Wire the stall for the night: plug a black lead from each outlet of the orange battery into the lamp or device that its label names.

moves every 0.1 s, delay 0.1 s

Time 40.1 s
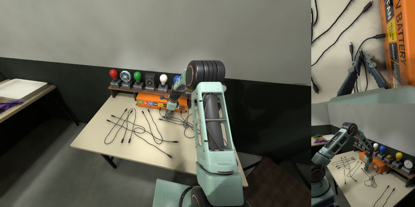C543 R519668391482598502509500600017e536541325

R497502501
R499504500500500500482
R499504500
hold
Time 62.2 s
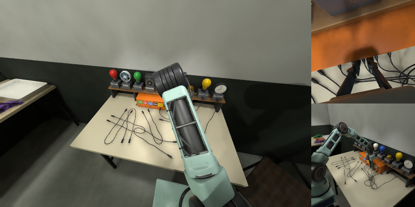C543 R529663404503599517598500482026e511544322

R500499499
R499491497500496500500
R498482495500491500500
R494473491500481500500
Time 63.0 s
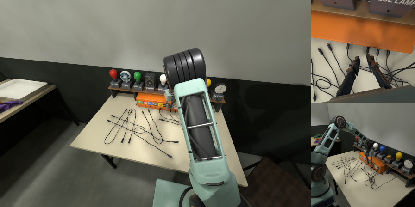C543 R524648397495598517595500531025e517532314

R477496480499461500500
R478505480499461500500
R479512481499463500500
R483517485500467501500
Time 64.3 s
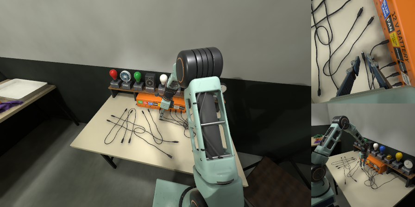C543 R510657384484599505527500596025e525530315

R500504500500501500497
R501510499
R501517499
R501520499500501501500
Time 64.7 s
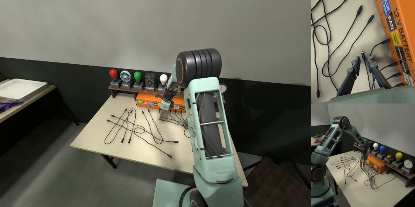C543 R510660384484599505528500596022e526531315

R501520499
R501516500e497509507
R500511500e496506505
R500506500500500500477
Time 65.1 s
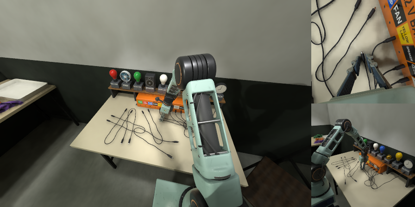C543 R510668383483598505529500596022e526535319

R500504500
hold
hold
hold
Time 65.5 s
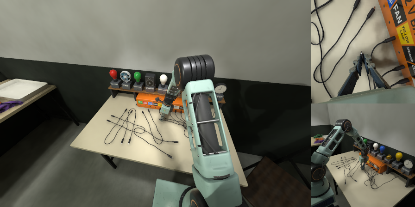C543 R510668384483598505529500596011e525536320

hold
hold
hold
R499495498499502500500
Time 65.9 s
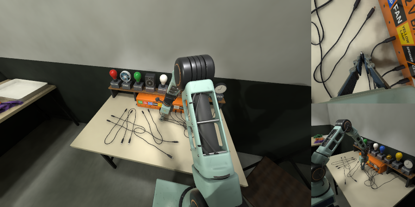C543 R510668384483598505529500596010e525536320

R499486499499506500500
R499472507500515500500
R498464515500524500500
R496462521500530499500
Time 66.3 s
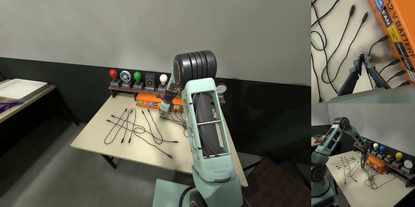C543 R510660386484598507544501590010e524533317

R496465525500533499500
R496467528500534500500
R496468529500535500500
R496470529500536500500
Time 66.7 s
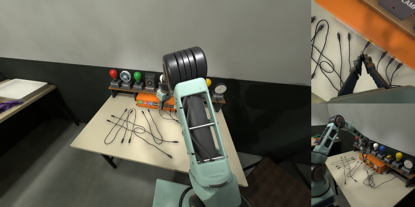C543 R508644397490599514582501557010e516530312

R496472529500535500500
R497476531500534500500e480520509
R498482533501532500500
R500493533501526500500
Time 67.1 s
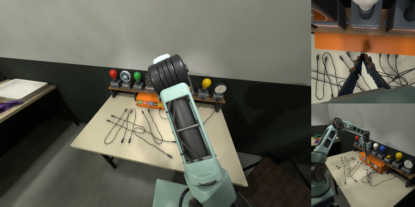C543 R507634408497599516599501514010e508536314

R503502530501519500500
R504507522501511500500
R502507513501505500500
R501504506501502500500
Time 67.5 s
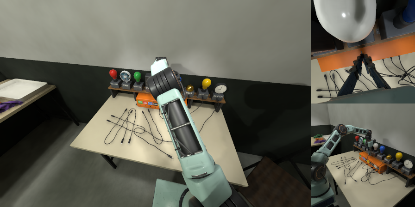C544 R507633421503599517599500483010e506548322

hold
hold
hold
hold
R502499503
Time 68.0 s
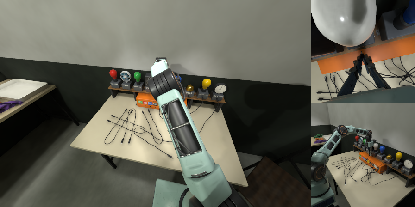C543 R507634422503598517598500482010e507550324

R505498505
R506498506
R506499506
R504499506
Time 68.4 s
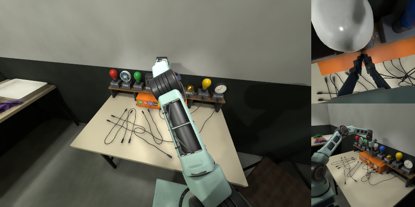C543 R509633423503598517598500482010e508551325

R502500507501500500500
R502499508
R501498509502500500500
R502498511503500500500
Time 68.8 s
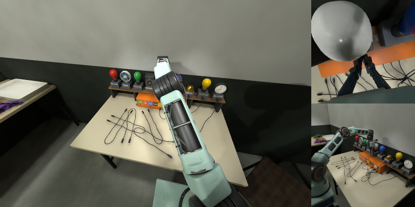C543 R510633426503599517598500482010e510554328

R502498513504500499500
R503497515
R503497515504500500500
hold
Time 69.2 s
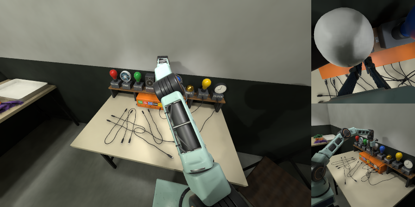C543 R511633428503598517598500482010e511557330

hold
R501498506502500500500
R499500499500500500500
R499500498
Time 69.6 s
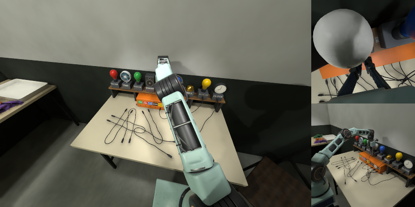C543 R511633428502599516598501482010e512557330

R499500498500500500515
hold
hold
hold
